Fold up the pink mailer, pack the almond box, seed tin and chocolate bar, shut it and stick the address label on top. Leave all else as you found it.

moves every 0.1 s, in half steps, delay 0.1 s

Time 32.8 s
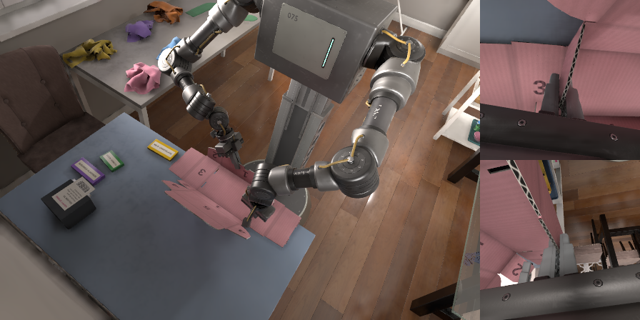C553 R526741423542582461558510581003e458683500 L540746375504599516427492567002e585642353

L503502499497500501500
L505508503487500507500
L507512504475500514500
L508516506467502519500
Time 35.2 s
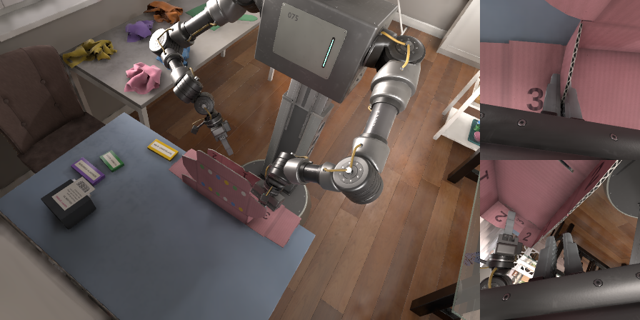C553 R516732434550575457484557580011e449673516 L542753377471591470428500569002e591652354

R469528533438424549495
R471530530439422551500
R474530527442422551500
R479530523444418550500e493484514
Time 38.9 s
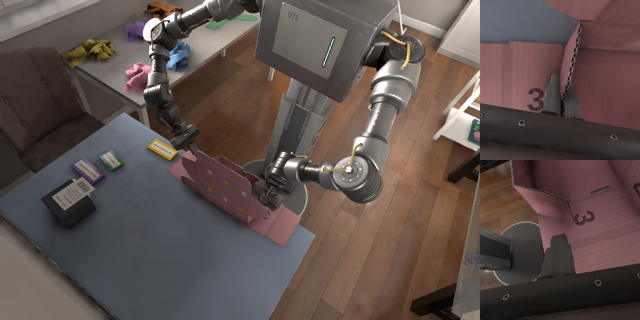C553 R485748436562565456437508423000e443665518 L542753377471591469428500569002e591652354

R443498420489516483500
R453498401485510503500
R450500394493502526500
R463502395503494538500
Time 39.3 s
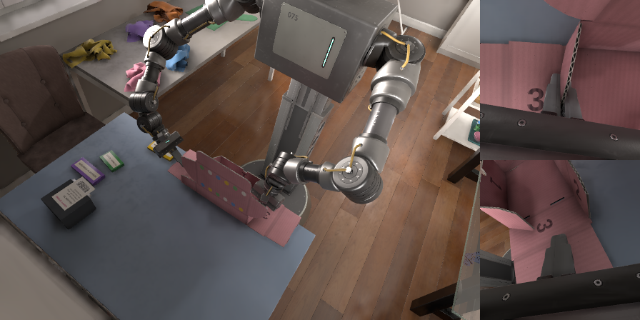C553 R472747423564555447430514430000e445668508 L542753377471591469428500569002e591652354

R500502398508488536500
R528502429509488525500
R537502481506496514500
R531502528502504505500
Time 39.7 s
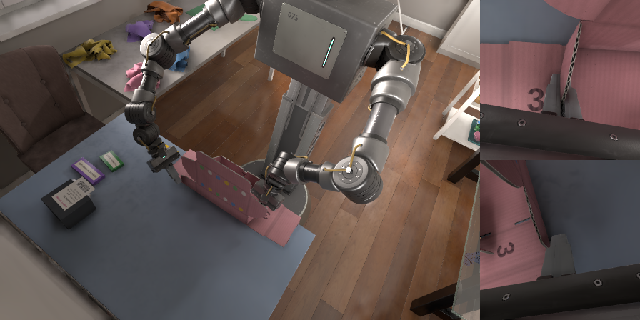C553 R470747405554569452433501426000e446665490 L542753377471591469428500569002e591652354

R527500544500508500500
R530498541501510498500
R539498534500512500500
R545498526500512500500
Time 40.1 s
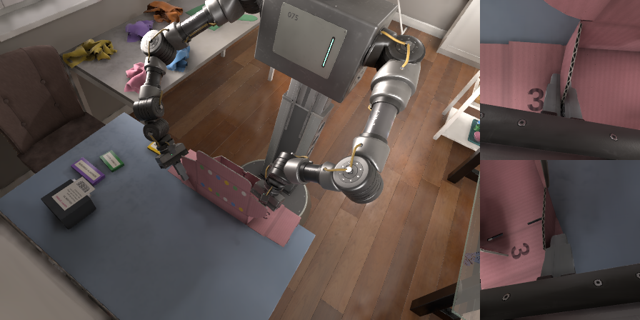C553 R476747411550571450430500429000e445666499 L542753377471591469428500569002e592652354

R550498522500514500500
R554498508501514498500
R561500496501514498500
R561500483498512499500
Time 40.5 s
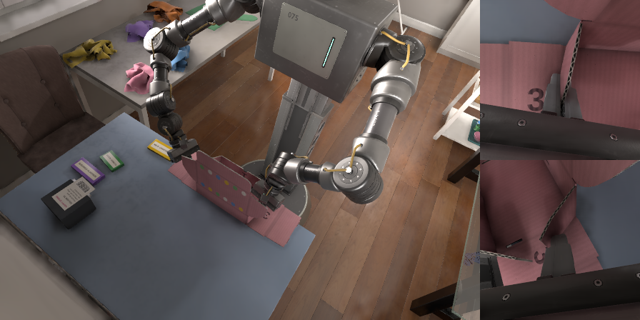C553 R485747415545571446423500436000e446669508 L542753377471591470428500569002e591652354

R551500472498510499500
R533500477
R514500487
R490502506
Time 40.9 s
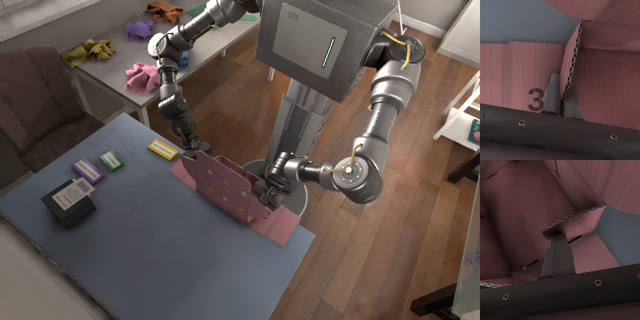C553 R495747411542570443419500441000e449674506 L542753377471591470428500569002e591652354

R466502521500496500500
R440502525500490500500
R415502516500484500500
R417502511503482504500
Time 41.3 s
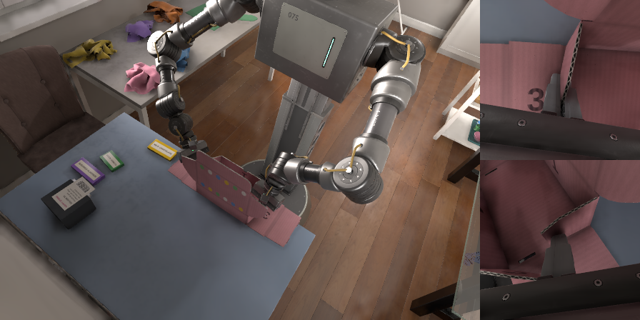C553 R490747414543570444421500439000e447671509 L542753377471591470428500569002e591652354

R444502516509484509500
R475500525513484514528
R494498533515484515500
R504498536515484515540
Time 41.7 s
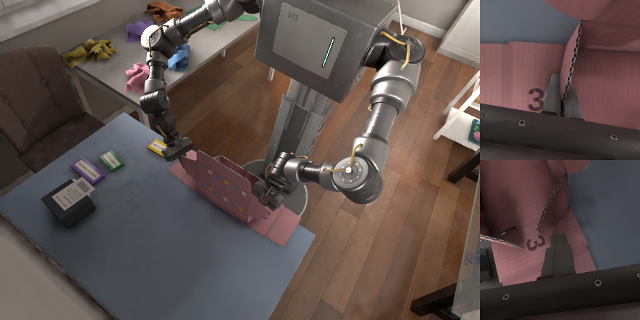C553 R478747418546575452428499430000e443665506 L542753377471591470428500569002e591652354

R511506540515484515540
R513510539513484514540
R511510540513482514540
R506506532511486510539
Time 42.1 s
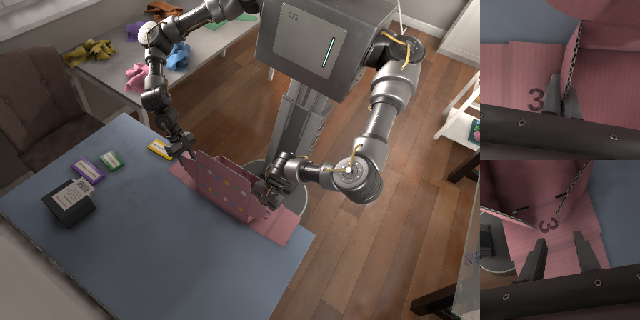C553 R480747426542583464436499423045e442662505 L542753377471591470428500569002e591652354

R502504517506492506500
hold
hold
hold
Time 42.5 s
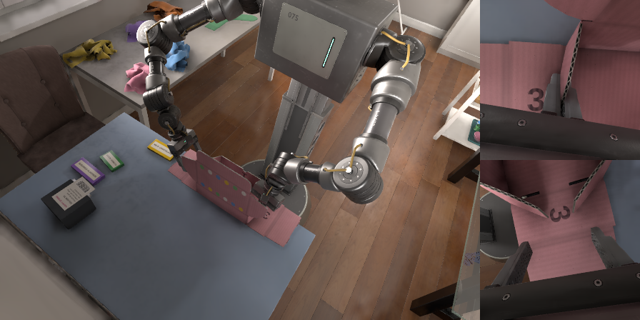C553 R481748430540587471442500419084e441661504 L542753377471591470428500569002e591652354

hold
hold
R500502496
hold
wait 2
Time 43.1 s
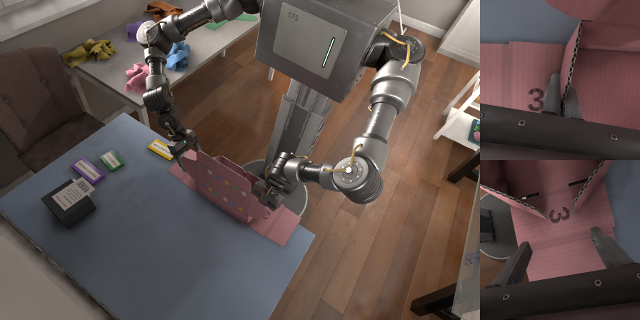C553 R481748429540587471442500419084e441661504 L542753377471591470428500569002e591652354

R507506488500498500496
R515512476500496500478
R526512468
R535506469500500500463
R541502470
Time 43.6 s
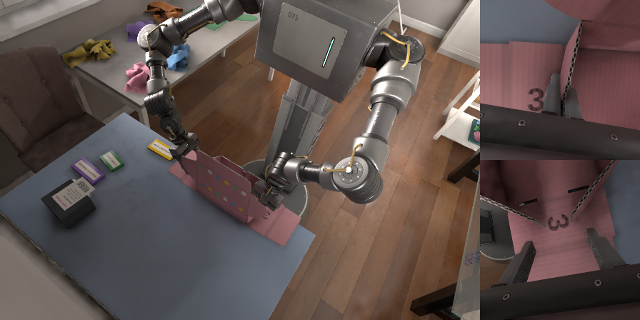C553 R484750426541586471443500418066e442662500 L542753377471591470428500569002e591652354

R543500471500500500481
R547500466
R548500464502500501506
R549502463
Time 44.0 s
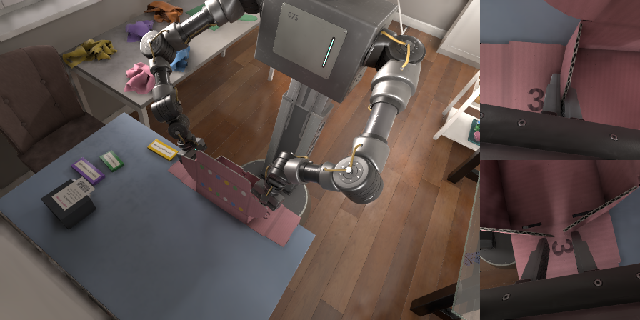C553 R492750420541587471443500418032e445665494 L542753377471591470428500569002e591652354

R546500465500500500526
R541500470
R534500475500500500532
R527500478
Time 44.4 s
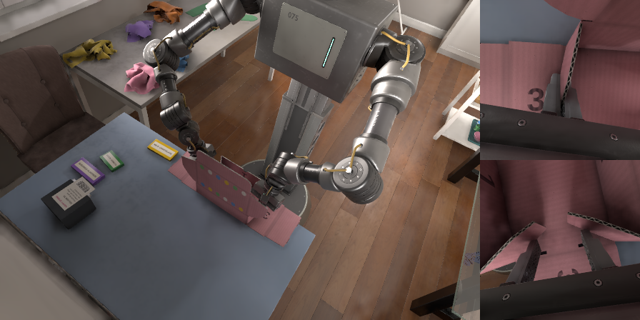C553 R501750414541587472443500418058e449668486 L542753377471591470428500569002e591652354

R523502483500500500532
R516502486
R511502492499500497512
R506500494
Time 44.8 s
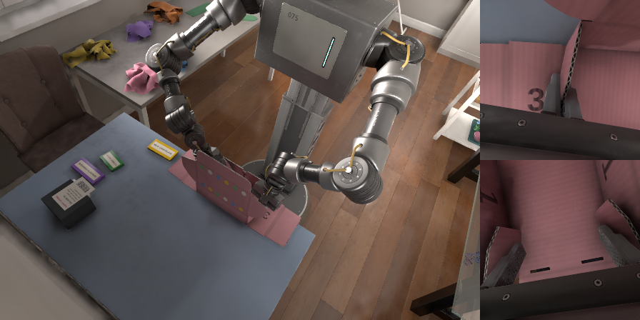C553 R505750411540587472443500418104e452669482 L542753377471591470428500569002e591652354

R505500496
hold
R501502498500500500478
R497502501
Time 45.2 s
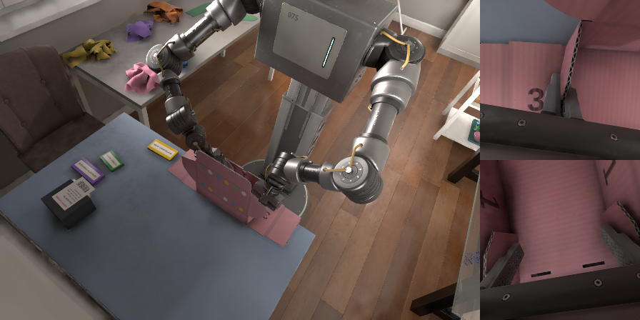C553 R506750410541586471443500418110e452669482 L542753377471591470428500569002e591652354

R494502503502500501490
R485500508502500501490
R477500513500500500490
R466500522500500500490
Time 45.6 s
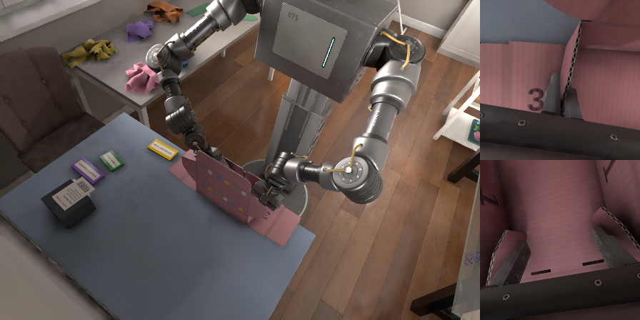C553 R505750411541587472443500418092e452669483 L542753377471591470428500569002e591652354

R454500532500500500490
R441490539500500500460
R435484545499504497460
R450490548495528488460
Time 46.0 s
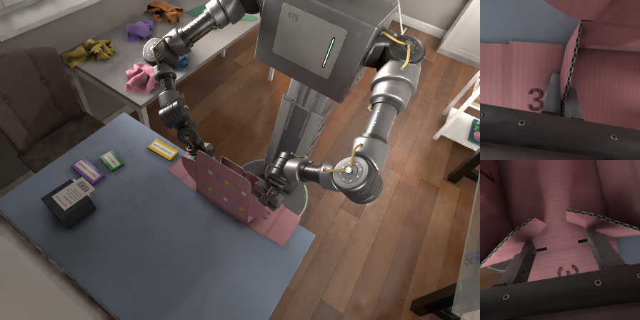C553 R497749417541587471443500418065e447666489 L542753377471591470428500569002e591652354

R473502551489554478465
R482506563486570475500
R483500575484572475487
R491492595479564480500
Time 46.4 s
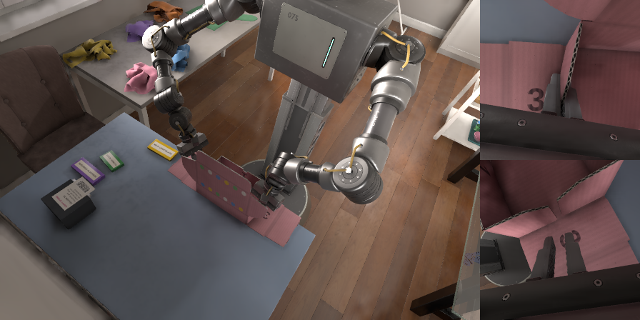C553 R490748427540580455422503438015e444667512 L542753377471591470428500569002e591652354

R501490609476558485493
R508512601479560489500
R505542577483566493500
R491562547484568496500
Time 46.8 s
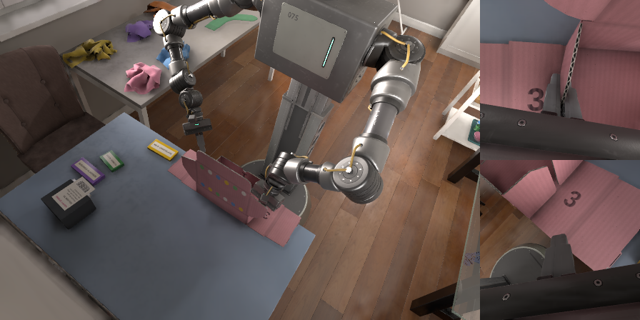C553 R489748446524568431404507473000e450667543 L542753377471591470428500569002e591652354

R478560525483564502500
R481542510487544502500
R491520504
hold
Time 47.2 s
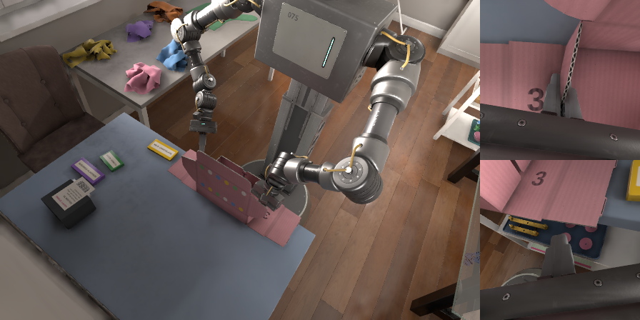C553 R487758453495561421401508512000e465679552 L542753377471591470428500569002e591652354

R501504498
hold
hold
R491502484
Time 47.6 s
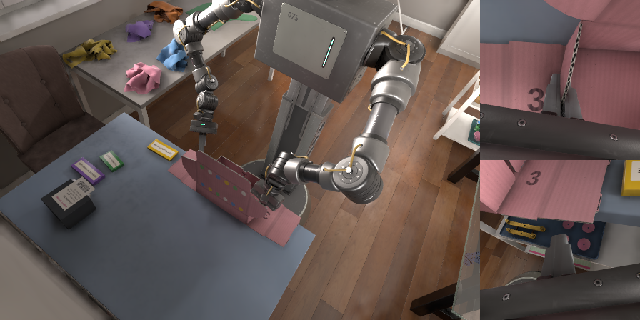C553 R486758453493560420401507514000e466679553 L542753377471591470428500569002e591652354

R478502468
R473500461
R477496467498502499500
R486474484493508487500e485488494
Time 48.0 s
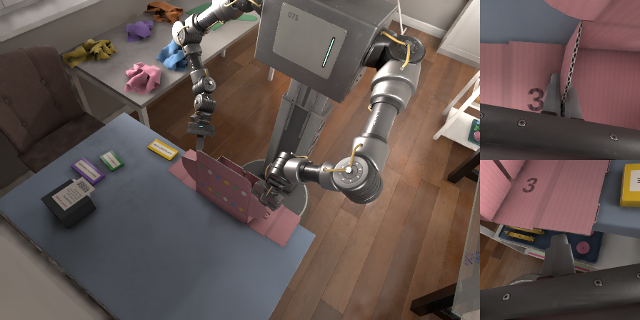C553 R483758449493560420401507514000e465680550 L542753377471591470428500569002e591652354

R493448492487516473500e483476511
R506424494486524459500
R519414485487528448500
R533412472496528439500
